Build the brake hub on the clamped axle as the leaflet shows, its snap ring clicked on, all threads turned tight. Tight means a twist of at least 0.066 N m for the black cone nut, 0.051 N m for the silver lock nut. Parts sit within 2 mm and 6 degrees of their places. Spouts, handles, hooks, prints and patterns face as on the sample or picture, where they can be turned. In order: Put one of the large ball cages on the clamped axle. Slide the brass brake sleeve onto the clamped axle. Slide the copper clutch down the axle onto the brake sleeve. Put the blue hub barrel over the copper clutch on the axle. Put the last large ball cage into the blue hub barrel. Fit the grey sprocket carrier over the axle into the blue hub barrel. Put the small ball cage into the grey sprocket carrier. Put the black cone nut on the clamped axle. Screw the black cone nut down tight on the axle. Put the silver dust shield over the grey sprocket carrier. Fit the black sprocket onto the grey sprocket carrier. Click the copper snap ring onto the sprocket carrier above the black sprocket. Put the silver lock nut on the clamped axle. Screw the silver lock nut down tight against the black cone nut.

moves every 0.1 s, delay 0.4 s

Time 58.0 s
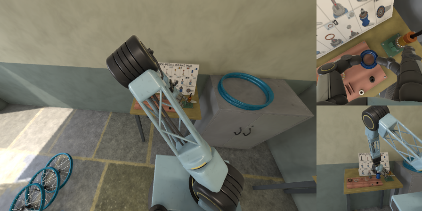C553 R537695429534584542577500437037t500468659i530603673m500528660r470599674e481551330

R534468495500487500500
R534478494500486500500e559466495
R530486494500488500500e552474497
R523491495500490500500e544482498
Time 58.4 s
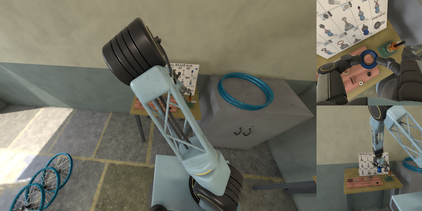C553 R540675428532584543581500441037t500468659i530603673m500528660r470596676e489537319

R519496497500492500500
R519497497500493500500
R519496496500493501500
R517496496500493501500
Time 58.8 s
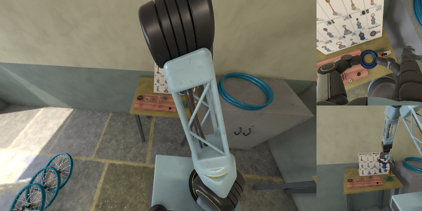C553 R553665426524584548590500456037t500468659i530603673m500528660r470596676e510523316

R516497497500494500500
R514498497500494500500
R513498498500494500500
R514498497500494501500
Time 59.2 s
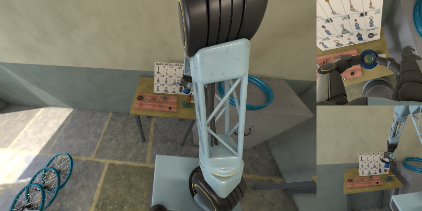C553 R560664425519584550594500466037t500468659i530603673m500528660r470596676e526518316

R512500497500495501500
R509500498500496500500
R505500499
hold
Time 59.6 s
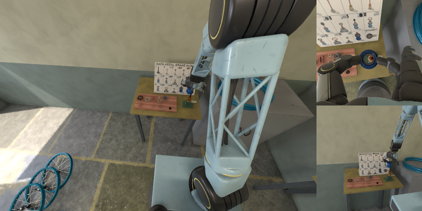C553 R567663424514584552597500475037t500468659i530603673m500528660r470596676e543515316

hold
hold
hold
hold
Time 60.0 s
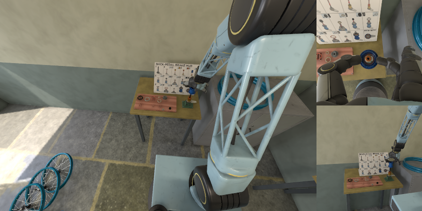C553 R569663423511584553598500480037t500468659i530603673m500528660r470596676e548514315

hold
R500505500
R499511500500499500500
R499519500
R500523500
R500526500
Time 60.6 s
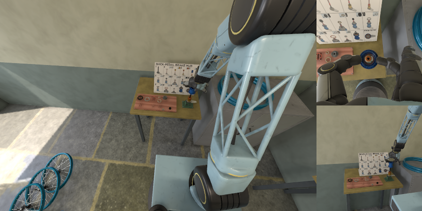C553 R570663423511584552598500480037t500468659i530603673m500528660r470596676e548514315

R500526500
R500526499
R500526499
R500525500
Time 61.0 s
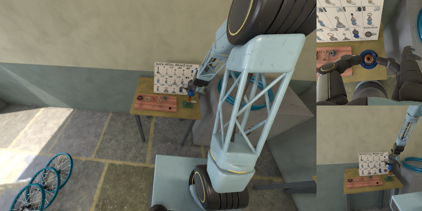C553 R569671423511584552598500481037t500468659i530603673m500528660r470596676e551517321

R500522500
R500516500
R500512499
R500508500
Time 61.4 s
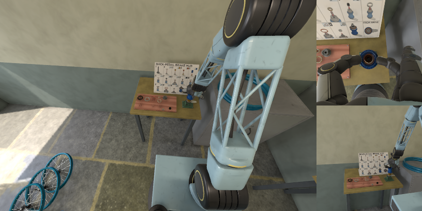C553 R569682423511584552598500481037t500468659i530603673m500528660r470596676e554522329

R500507499
R500504500
hold
hold
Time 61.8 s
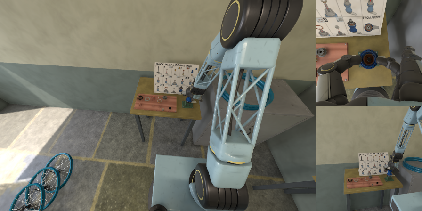C553 R569689423511584553598500481037t500468659i530603673m500528660r470596676e556526335

Rt500508496i500504497m500487495r500499500
Rt500503499i500502499m500495499
Rt500499500i500501500m500501500r500501500
R500500500r500501500
Rt500498500
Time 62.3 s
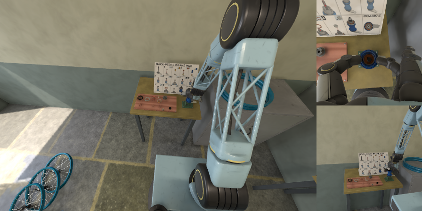C553 R569691423510584553598500481037t500468659i530603674m500528660r470596676e557528337

Rt500498500i500503498m500502500r500503498
Ri500512492m500503500r500516491
Ri500516488r500519489
Ri500515489r500519488
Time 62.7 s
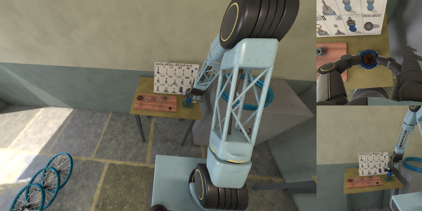C553 R569691423510584553598500481038t500468658i530603674m500529661r470596676e557527337

Rr500514490
Ri500507494r500510492
hold
Ri500503497
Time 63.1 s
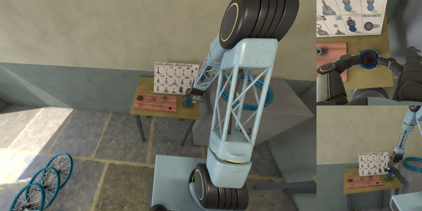C553 R569691423511584553598500481042t500466658i530612667m500531661r470609669e556528337

Ri500504496r500503497
R500496500t500500499r500503497
R500490500
R500477500i500505496r500503497
R500463499
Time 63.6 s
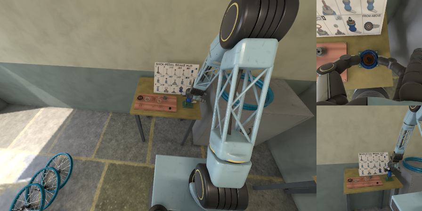C553 R569691423511584553598500481043t500466658i530621660m500532661r470622659e556528337

R498458500500501500500i500503497r500504496
R494465500499502501500
R492475502498503501500
R491481502498504500500t500503500m500497499r500503497
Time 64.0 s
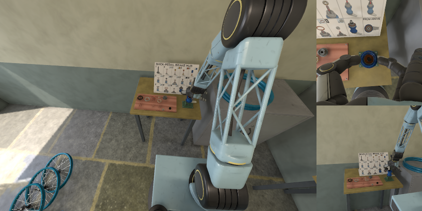C553 R569685423511584553598500481042t500466658i530624658m500532661r470622660e556525334

R488487501498505500500i500498501r500502498
R486495501497506500500t500505499i500494505m500492497r500499500
R486500503497507501500t500501500i500500501m500498500r500503497
R486500503497507501500i500502499m500501501r500505496
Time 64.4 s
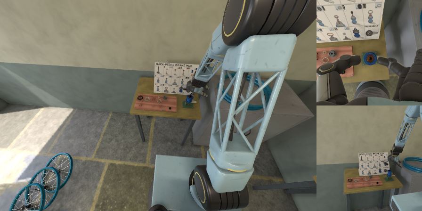C553 R567672423511585551597501478042t500466658i530625656m500532661r470622659e549518323

R485499502497506500500r500505496
R482502502497507500500r500505496
R478509503496509501500
R475512504496511502500
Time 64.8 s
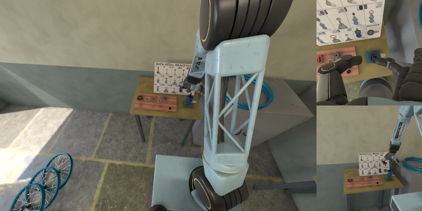C553 R562669424514587547595501469034t500469657i530623658m500527659r470619662e535518321

R471515505495513502500
R465520505494515503500
R459525505493517504500e448535513
R458527506493518505500e454537514
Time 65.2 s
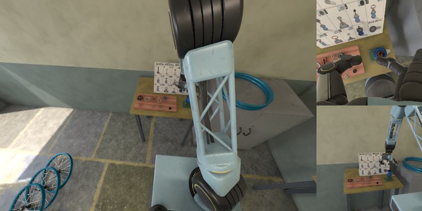C553 R555671425518589541591501459037t500469658i530625657m500529660r470624658e520522322

R459527506493519505500e459537514
R459527506494518505500
R459526506494518506500
R459526506494518507500
